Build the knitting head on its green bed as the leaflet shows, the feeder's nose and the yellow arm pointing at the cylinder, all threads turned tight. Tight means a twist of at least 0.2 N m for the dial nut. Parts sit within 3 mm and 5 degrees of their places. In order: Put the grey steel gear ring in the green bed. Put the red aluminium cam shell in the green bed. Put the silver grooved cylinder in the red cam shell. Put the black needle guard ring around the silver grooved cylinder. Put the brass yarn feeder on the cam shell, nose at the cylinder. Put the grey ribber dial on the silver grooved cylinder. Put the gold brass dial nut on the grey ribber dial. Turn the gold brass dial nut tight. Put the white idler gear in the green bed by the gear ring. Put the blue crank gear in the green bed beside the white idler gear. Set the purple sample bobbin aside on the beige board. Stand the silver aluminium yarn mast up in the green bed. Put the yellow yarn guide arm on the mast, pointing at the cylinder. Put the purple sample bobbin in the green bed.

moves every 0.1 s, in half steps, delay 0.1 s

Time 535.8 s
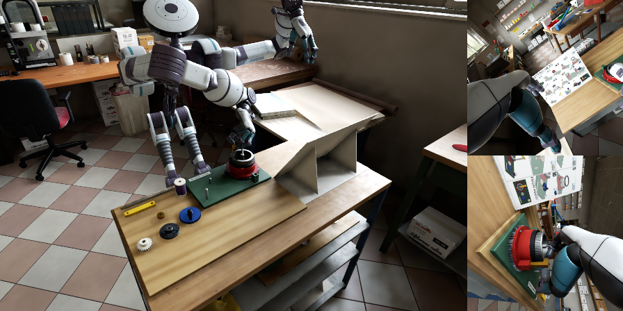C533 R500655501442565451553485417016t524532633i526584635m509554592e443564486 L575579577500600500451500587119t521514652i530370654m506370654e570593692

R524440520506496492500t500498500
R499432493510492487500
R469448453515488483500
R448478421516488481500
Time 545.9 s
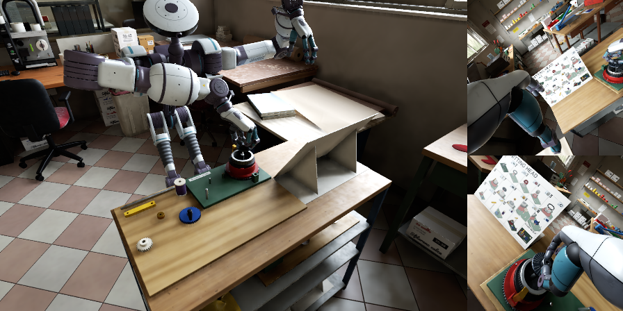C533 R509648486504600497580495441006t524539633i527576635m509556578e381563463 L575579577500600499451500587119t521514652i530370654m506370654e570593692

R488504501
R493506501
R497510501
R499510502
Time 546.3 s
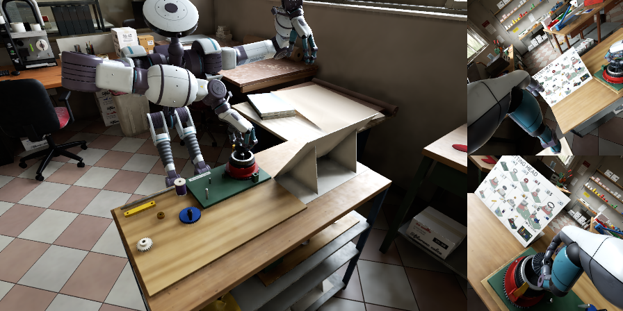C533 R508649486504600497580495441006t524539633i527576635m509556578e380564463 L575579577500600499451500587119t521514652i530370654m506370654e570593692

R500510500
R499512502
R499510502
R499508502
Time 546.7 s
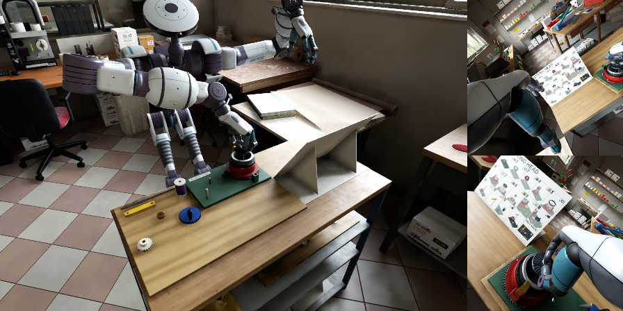C533 R508652486504600497580495441006t524539633i527576635m509556578e380566463 L575579577500600500451500587119t521514652i530370654m506370654e570593692

R499510502
R499510502
R500510500e508502502
R499510502e508502502
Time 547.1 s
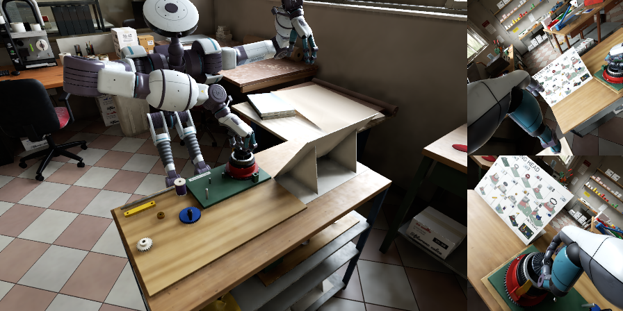C533 R508654486504600497580495441006t524539633i527576635m509556578e380567462 L575579577500600500451500587119t521514652i530370654m506370654e570593692

R499510502e506504501
R499510502e503506499
R500510500
R500506500
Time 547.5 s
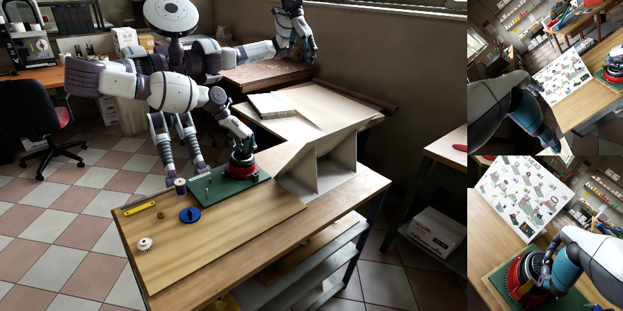C533 R508656486504600497580495441006t524539633i527576635m509556578e381568462 L575579577500600500451500587119t521514652i530370654m506370654e570593692

hold
R500498500t503514494
hold
hold
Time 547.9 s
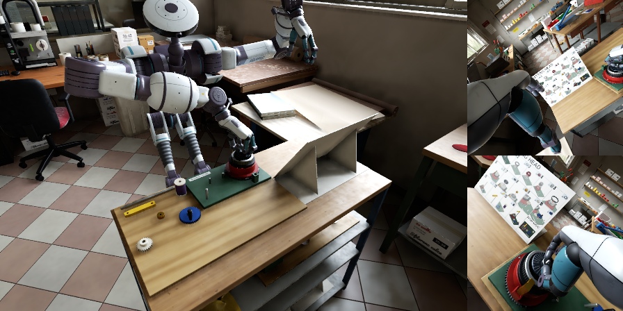C533 R508656486504600497580495441006t525539633i527576635m509556578e381568462 L575579577500600499451500587119t521514652i530370654m506370654e570593692

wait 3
R499500502t502508497i501492496
Rt500501500i500499500
Rt500499500i500501500
Rt500499500
Rt500499500
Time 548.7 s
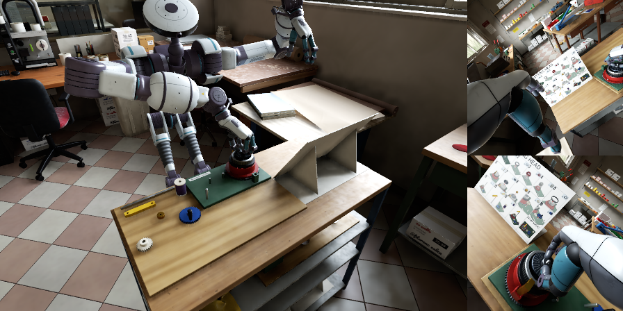C533 R508656486504600497580495441009t525537633i527578636m509556578e381568462 L575579577500600499451500587119t521514652i530370654m506370654e570593692

Rt500499500i500501500
Rt500495500i500504500
Rt500492501i499507499m500499506
Rm500499507
Rt500495500i499502500m500500507
R500490500m500500507
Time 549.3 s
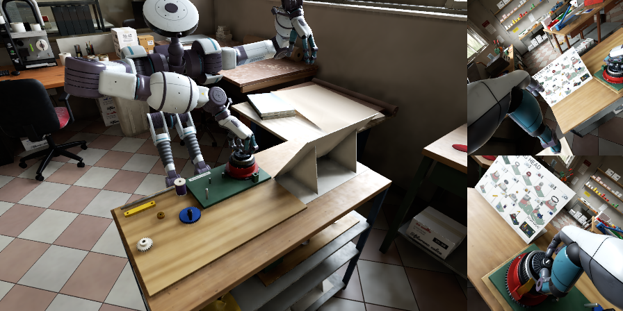C533 R508656486504600497580495441019t525531634i526585635m509555584e381568462 L575579577500600499451500587119t521514652i530370654m506370654e570593692

R500470500t499499500i499499500m500500507
R497452501t499501500
R497444503t500503500e489464510
R499452502m500500501
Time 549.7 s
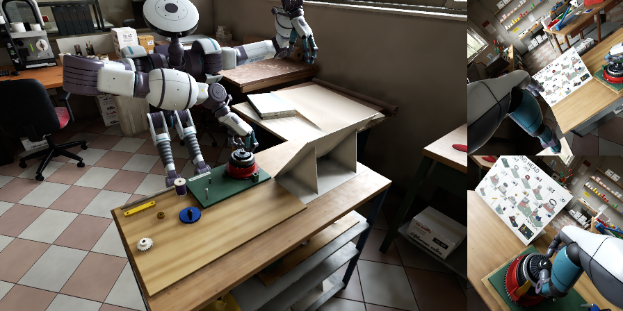C533 R507650486504600497580495441019t524530633i525584635m509555592e379563463 L575579577500600499451500587119t521514652i530370654m506370654e570593692

hold
R500496500t500501500
hold
hold
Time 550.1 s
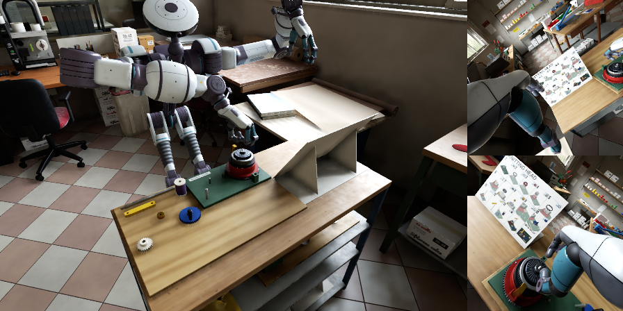C533 R507645486504600497580495441017t524532633i525584635m509555592e378561464 L575579577500600499451500587119t521514652i530370654m506370654e570593692

Rt500500501i500501502m500500501
Rt500494508i500510511m499501512
Rt500480518i501526519m498511536
Rt500468518i505537515m499544555
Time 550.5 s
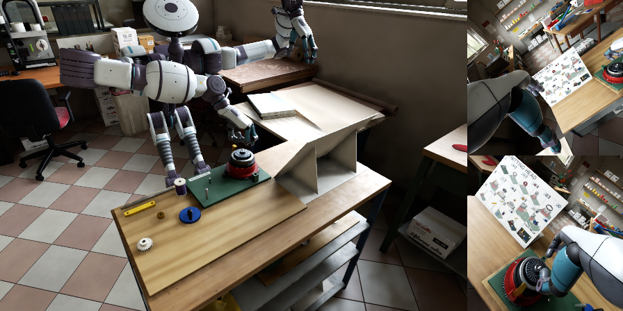C533 R507645486504600497580495441024t524528639i525591644m508554601e378561464 L575579577500600499451500587119t521514652i530370654m506370654e570593692

Rt498465509i507529506m501570545
Rt499476502i507514501m502560522
Rt498488499i504504500m502533503
Rt499494499i502504499m501511499
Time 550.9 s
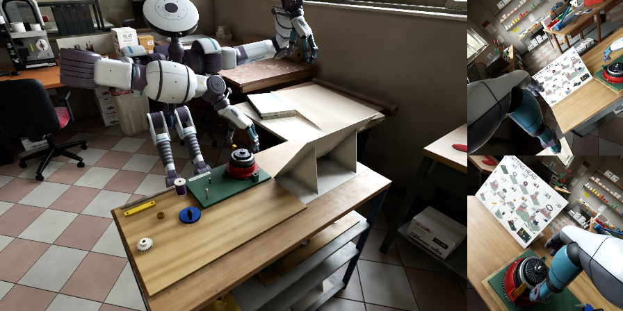C533 R507645486504600497580495441114t523490653i533626655m509624655e378561464 L575579577500600499451500587119t521514652i530370654m506370654e570593692

Rt499497499
R499500497t499505501i500499500m500498500
R485504484500496500500t499509501i500496500m500494500
R467510467502490501500t500511501i500493500m500491500
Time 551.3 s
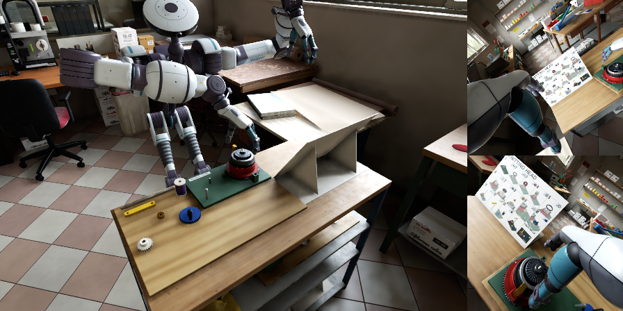C533 R507645486504600497581495441116t522490653i533625655m509628654e377562464 L575579577500600499451500587119t521514652i530370654m506370654e570593692

R443516447501486503500t500511500i500494499m500490500e416514496
R427518433502482501500t500510500i500495498m500489500e398516501
R420518426500478500500t500510500i500495499m500489501e387522505
R420520426502478501500t500511500i500493500m500489501e395526509
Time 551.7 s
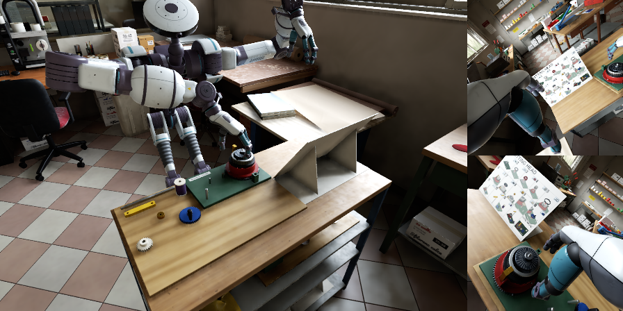C533 R495648475503600498587496450091t521504653i533616655m509614654e358565464 L575579577500600499451500587119t521514652i530370654m506370654e570593692

R420522426501480503500t500511500i500491500m500489500e404522513
R422522425501480503500t500510500i500489500m500489500e409522515
R422522425501478503500t500510500i500489500m500489500e417526517
R422522426501478503500t500509500i500489500m500489500e424528518
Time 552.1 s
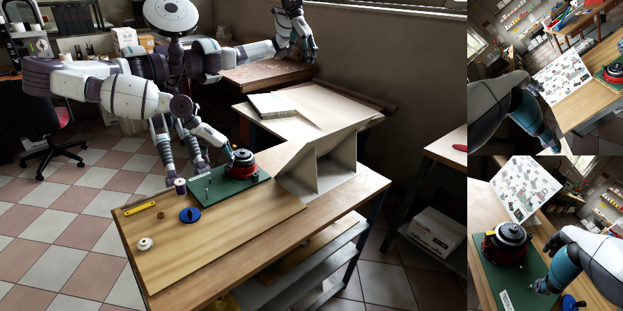C533 R479652460502600498593497464064t522517653i533604655m509600655e339571467 L575579577500600499451501587119t521514652i530370654m506370654e570593692

R420520426501480503500t500508500i500490500m500490500e430530518
R420520426502480501500t500507500i500490500m500494500e434536518
R422522426501478503500t500502500i500495500m500496500e444538516
R422522425501478503500t500502500i500495500e451536515
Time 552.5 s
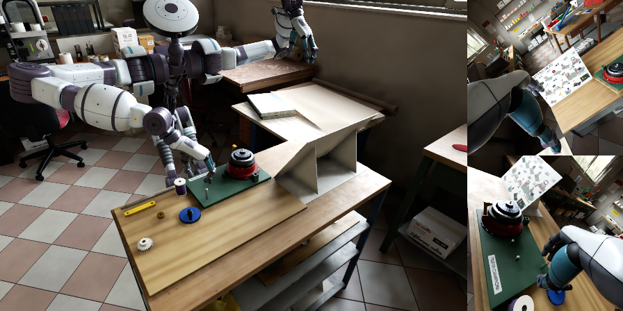C533 R463657445502600500598498479043t521527653i533591655m509589655e326578471 L575579577500600499451501587119t521514652i530370654m506370654e570593692

R422522425501478503500t500502499i500498499m500497499e458536514
R420522426501478503500t499500500i500499500m500499500e466538511
R422522426499478502500t500501500i500499500m500499500e472540509
R423520427499480502500t500504500i500497500m500498500e477534507
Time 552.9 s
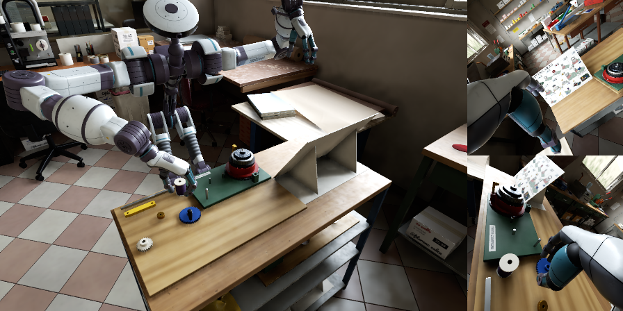C533 R447661430501600500600499494039t521528653i533588655m509587654e318585473 L575579577500600499451501587119t521514652i530370654m506370654e570593692

R434520439501482503500t500501500i501500500m500501500e490524502
R449512452499486502500i501500500
R473508472499492502500i500501500
R490504489
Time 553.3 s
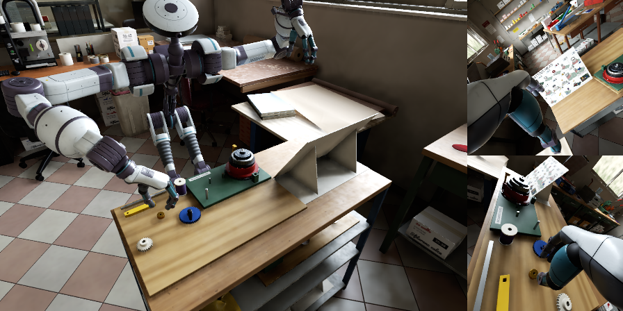C533 R434664418501600500600499506037t521529653i534587655m509587655e316590474 L575579577500600499451500587119t521514652i530370654m506370654e570593692

hold
R501498503499500502500
R501500503
R501514507
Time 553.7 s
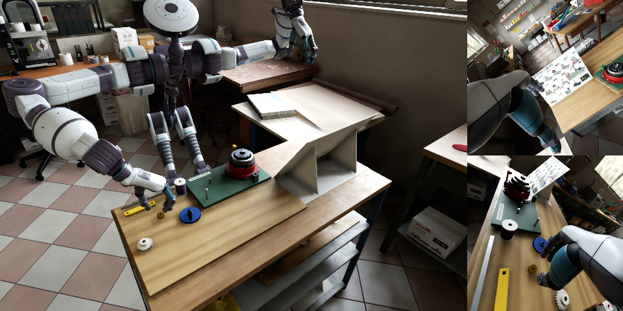C533 R434664418500600500600500506038t521529653i533587655m509588655e316590474 L575579577500600499451500587119t521514652i530370654m506370654e570593692

R502530514
R501544516500498500500
R503548512e503512497
R501544507e503512497
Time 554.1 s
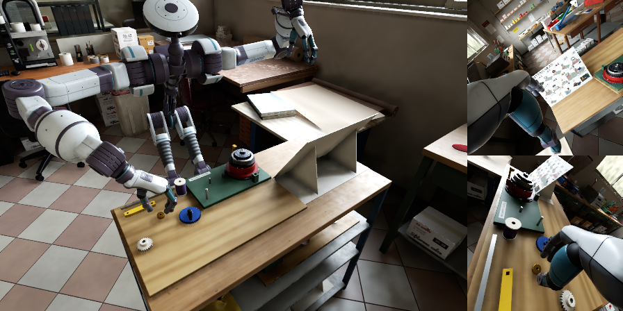C533 R434671420500600500600500507038t521529653i533587655m509588655e316592474 L575579577500600499451500587119t521514652i530370654m506370654e570593692

R501534503e503510497
R499520502e500504500
hold
hold
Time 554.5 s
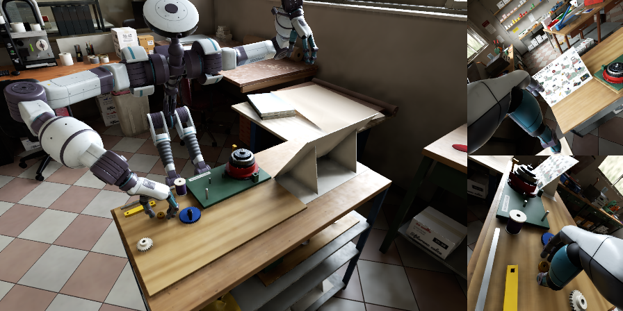C533 R434677421500600500600500507038t521529653i533587655m509588655e317593473 L575579577500600499451500587119t521514652i530370654m506370654e570592692

hold
hold
R501502498
R501506498
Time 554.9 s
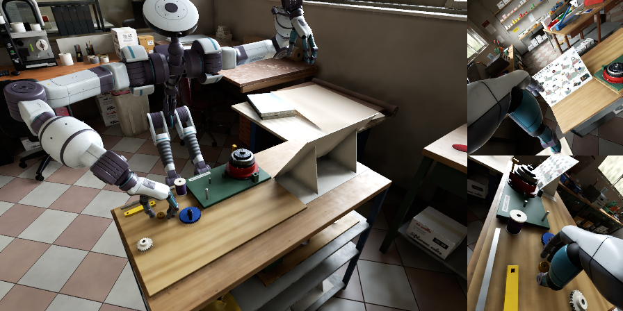C533 R434677421500600500600500507038t521529653i533587655m509588655e317593473 L575579577500600499451500587119t521514652i530370654m506370654e570593692

R500508500
R500508500
R500508500
R500500500
